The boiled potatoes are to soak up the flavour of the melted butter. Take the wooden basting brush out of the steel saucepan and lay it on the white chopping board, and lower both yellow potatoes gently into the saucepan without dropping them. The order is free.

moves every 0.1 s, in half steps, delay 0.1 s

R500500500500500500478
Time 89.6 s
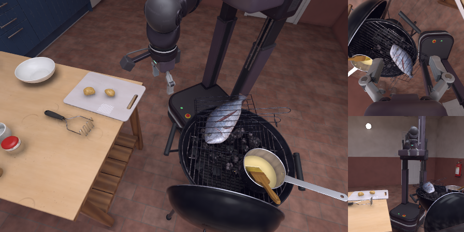C553 R495592347500600501449499586070e505543370

R516500496500496500500
R542500489502490499500
R571500480504482498500
R593500475503476496500
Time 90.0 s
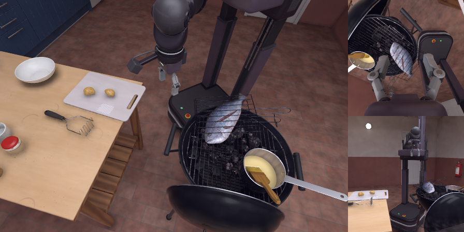C553 R503592345500600502443499582048e512543367

R603500472503474496500
R606500473505474497500
R606500473505472497500
R606500473503472496500
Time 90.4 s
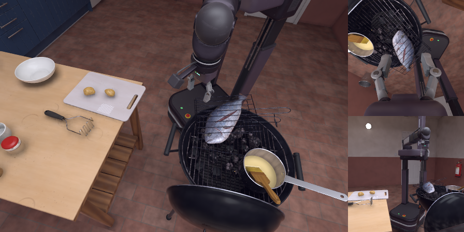C553 R526592339502600505427498569048e531543360

R603500472504474495500
R606498473504474495500
R603500472504474495500
R604500474504472495500
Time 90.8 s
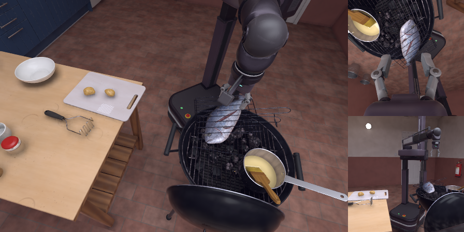C553 R548592333503600509415498553048e550543353

R605498471504472495500
R607498470504474498500
R603498472504474498500
R606500473504474495500
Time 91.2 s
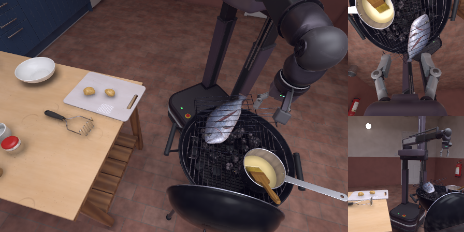C553 R571592326502599512406498535048e570543345

R604498474504474495500
R603498472504474495500
R591498476505478497500
R571500480504484498500
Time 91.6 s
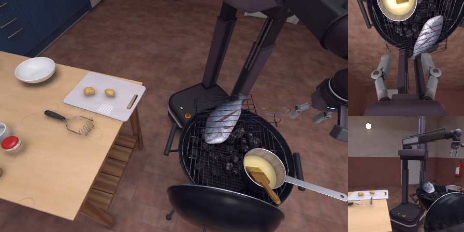C553 R593591320502599516401499517048e589543337

R540500490502490499500
R516500496
hold
hold
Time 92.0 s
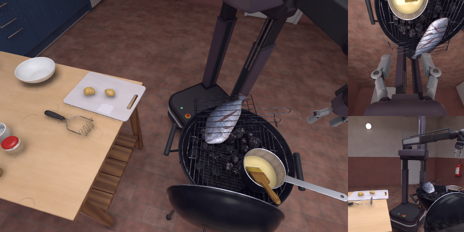C553 R598591319502598517401500512048e594543335

hold
R500504500
R498512501e498514501
R500524500e498524501
R499532498e497532499
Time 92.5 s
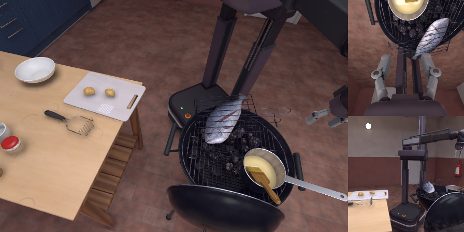C553 R598594319502598517401500512048e593546335

R499540498e498538501
R500546500e498542501
R500554500e499544503
R500556500e499544503
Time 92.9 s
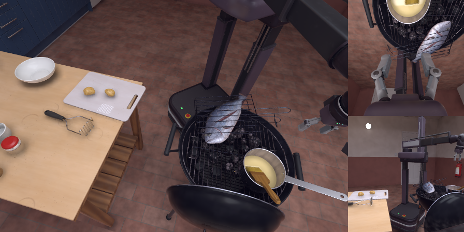C553 R598603319502599517401500512048e593555335

R500556500e499544503
R500556500e499544503
R500556500e498544501
R500558500502500499500e498544501
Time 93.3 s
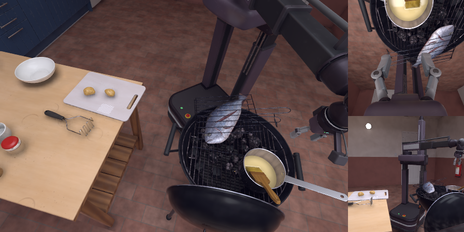C553 R598613319502599517401500512048e594565335

R500558500e498544501
R498558501e498544501
R498558501e498544501
R500558500e500544500
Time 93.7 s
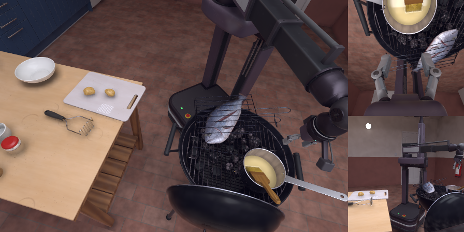C553 R598623319502599516401500512048e593575335

R500558500e500544500
R500558500e500544500
R500556500e500544500
R500556500e500544500
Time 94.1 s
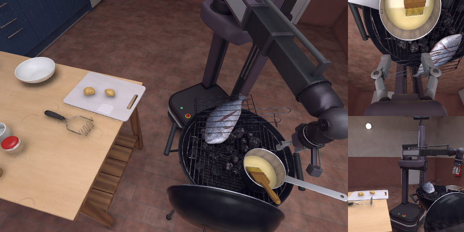C553 R598633319502599517401500512048e593585335

R500558500e500544500
R500558500e500544500
R500558500e500544500
R499556498e500544500
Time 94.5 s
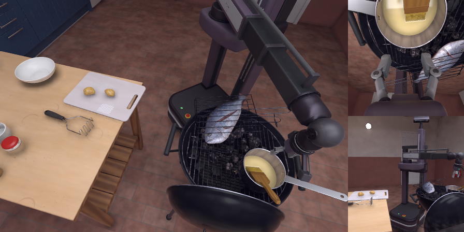C553 R598643319502599516401500512048e593595335

R499556498e500544500
R500556500e500544500
R500556500e499544503
R500550500e500544500
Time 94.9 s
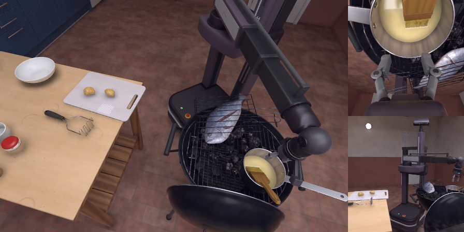C553 R598653319502599517401500512048e593605335

R498542501e499542498
R498530501e500532500
R500516500e500516500
hold
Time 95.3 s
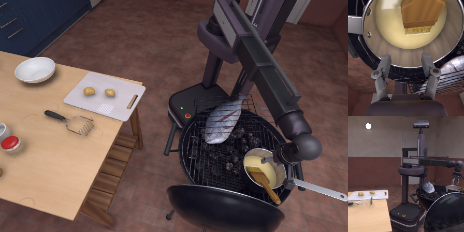C553 R598660319502598517401500512048e593612335

hold
hold
R492502486491500500500
R484504470480498501500
R475504457471496502500
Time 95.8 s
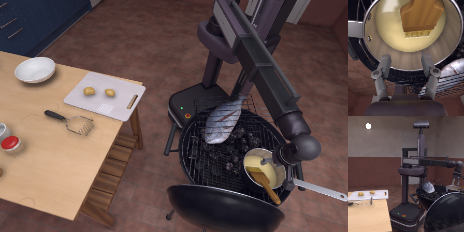C553 R596660316502599511401500512048e592612335

R470502448467494502500
R470498444465494503500
R473494442463496504500
R484490436465498503500
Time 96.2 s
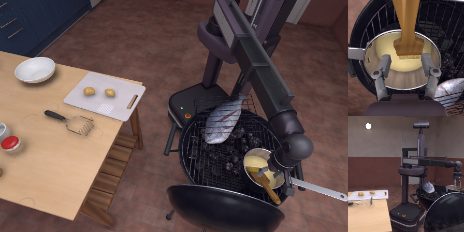C553 R590660304500599486400501508048e588612336

R491488437468500504500
R496488446474500503500
R498490462480500501500
R499494480489500501500
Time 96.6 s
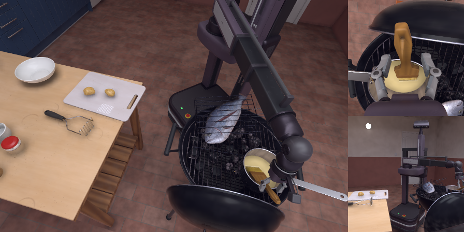C553 R589658293498595467400500507048e587612333

hold
hold
hold
R500500500500500500460
R500500500500500500460
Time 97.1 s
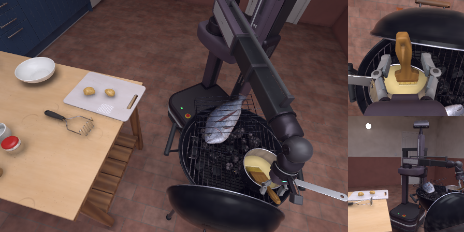C553 R589658292497594466400500507047e587612333

R500500500500500500460
R500500500500500500461
hold
hold
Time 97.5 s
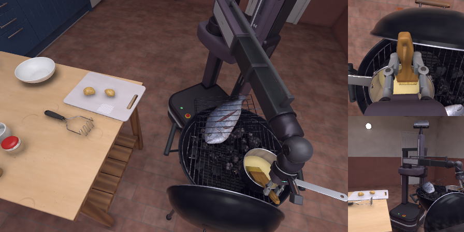C553 R589658292497594466400500507021e587612333

hold
hold
hold
hold
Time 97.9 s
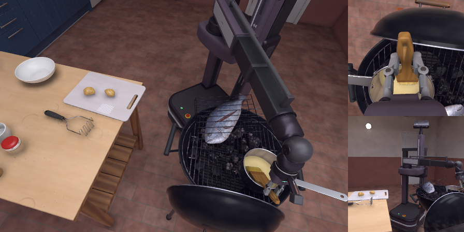C553 R589658292497594466400500507020e587612333

R500494500
R500482500e500482500
R500464500e498468501
R500450500e499456503
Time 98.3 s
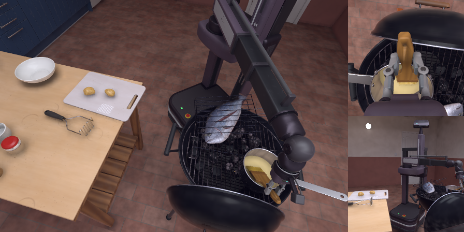C553 R589654292497594466400500507020e587608333

R500440500e499454507
R500440500e499456507
R498444501e499456503
R500444500e498456501
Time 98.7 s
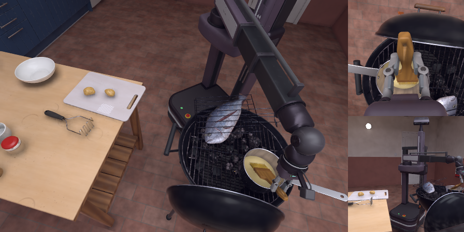C553 R589644292497593464400500507020e587598334

R500444500e498456501
R500452500e499456498
R500468500e500466496
hold
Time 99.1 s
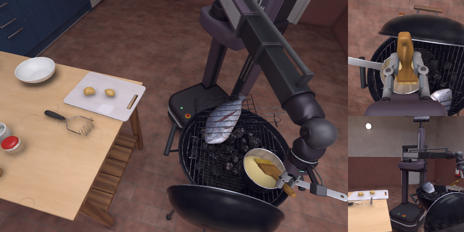C553 R589635292497594466400500507020e587589333

hold
hold
hold
R478500519502494504500
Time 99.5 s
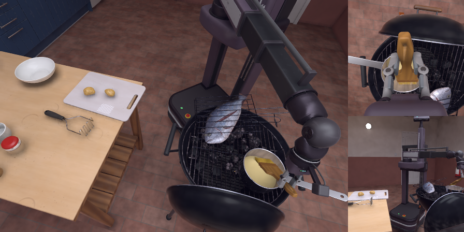C553 R589635292497594466400500507020e587589333

R455500538502486508500
R434498556501480511500
R423500564503478514500
R417500569504476516500
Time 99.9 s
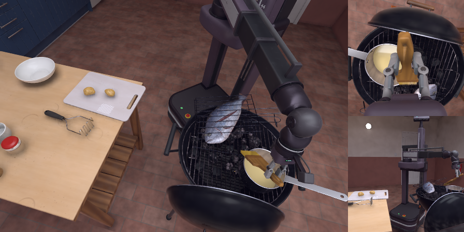C553 R576635303495594467400492494020e577589344

R415500570506476515500
R415500570506476515500
R418502571506476515500
R418502571506478515500
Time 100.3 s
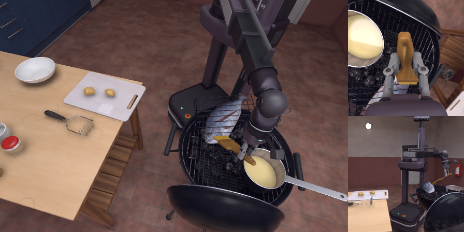C553 R559635318490594469405482476020e564589358

R416500572508478514500
R416500572508478514500
R418500571508478514500
R418502571508480514500
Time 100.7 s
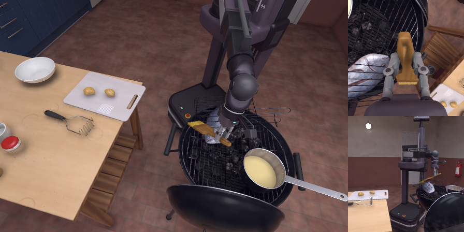C553 R541635334486595471412475459020e551589372

R418500571508480511500
R418500571508480511500
R420500570509482513500
R419500573511482512500
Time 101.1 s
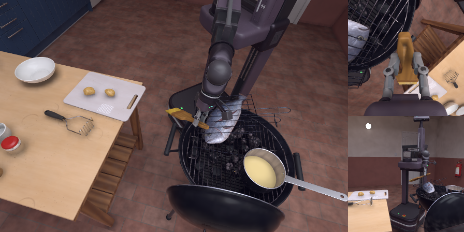C553 R524635349482595475422471445020e538589386

R420500575511482512500
R420500575510482510500
R422500574510484510500
R422500574512484510500
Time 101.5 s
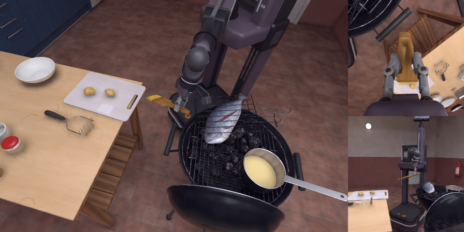C553 R509635363479595478431470434020e529589396

R420500575512484510500
R420500575512484510500
R423500576512484510500
R424500575514486509500
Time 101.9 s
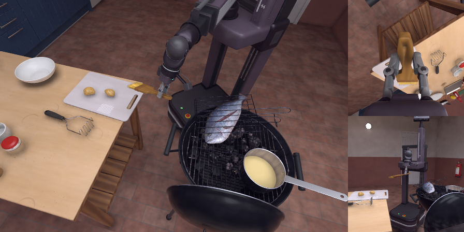C553 R490635382475595484443472423020e514589411

R423500576513486507500
R423500577514486506500
R423500577514486506500
R423498577514486506500
